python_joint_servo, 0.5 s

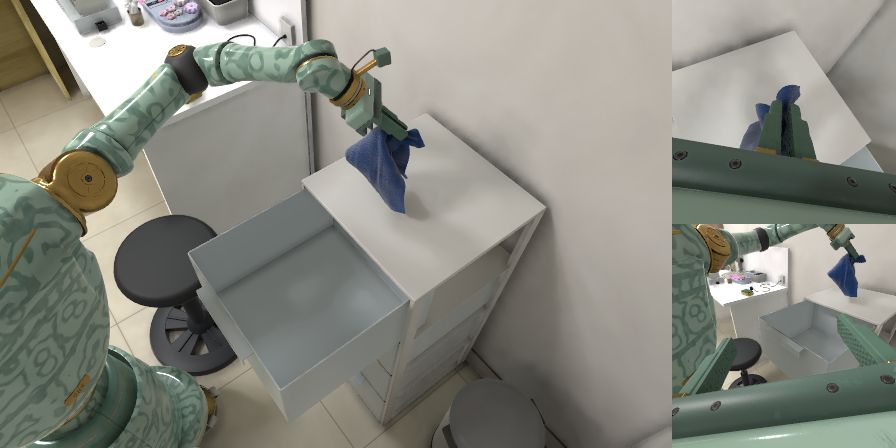R joints 60 34 -35 102 -74 87 -96, 449 -51 1057, -34 94 -8, 91 35 22, 110. L joints 53 94 -24 95 -128 74 7, 536 620 1078, 69 27 -67, 36 -93 -1, 7. Torso joints 234. Camera 716 -85 1738, -24 55 -80, 91 41 0
right.servo_j([1.039, 0.588, -0.608, 1.784, -1.291, 1.523, -1.668])
right.gripper.move(0.110)
left.servo_j([0.925, 1.632, -0.416, 1.666, -2.225, 1.291, 0.114])
left.gripper.move(0.007)
torso.move(0.234)

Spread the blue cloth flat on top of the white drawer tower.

left.servo_j([0.885, 1.508, -0.481, 1.551, -2.288, 1.124, 0.160])
left.gripper.move(0.008)
